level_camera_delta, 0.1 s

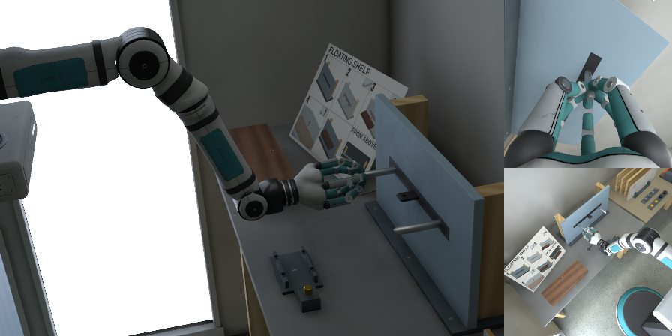R 168 834 1511, 97 -3 22, 7 -89 -45, 9, tips 0 -11 145, 13 -5 146, 8 12 145, -7 10 145, -10 -3 145. Base. Camera 1002, -4 46 89, 100 9 0

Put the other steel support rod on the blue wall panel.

R502501502553500511502t500519487i471515475m483476479r518476476l524507482 B500500500
